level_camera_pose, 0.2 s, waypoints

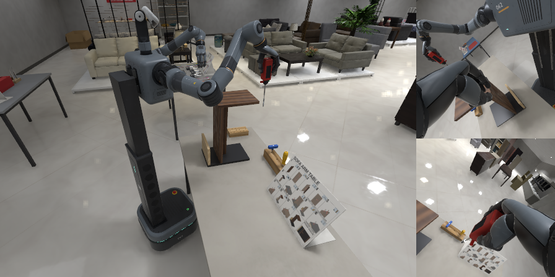R 298 323 1118, 1 100 3, 96 -2 28, 35, tips 16 21 123, 26 73 124, 6 73 124, -14 66 121. L -66 410 1552, 1 99 -12, -14 12 98, 10, tips 17 -34 123, 25 -60 124, 6 -60 125, -14 -61 120. Base. Camera 1799, -1 56 83, 100 1 0
R575581530501600503596498528035t500500500i500500500m500500500r500500500 L484603638501599488486512598010t500500500i500500500m500500500r500500500 B500500500

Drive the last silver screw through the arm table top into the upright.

R570581534501600503591498540020t507546480i497470490m500481492 L483602638501599488486512598011i500501500r501500500
